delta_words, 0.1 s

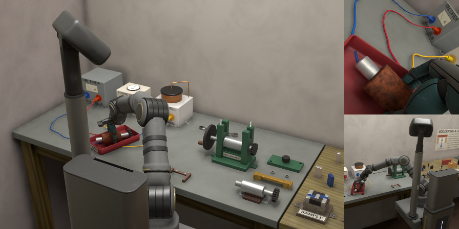R -248 939 1657, 1 100 0, -35 0 94, 33, tips 12 15 105, 18 60 106, 3 61 106. Base. Camera 961, -1 45 89, 100 1 0

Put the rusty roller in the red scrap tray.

R right 1 up 3 tipaway 0 open 2t500500500i500500500m500502500 B500500500
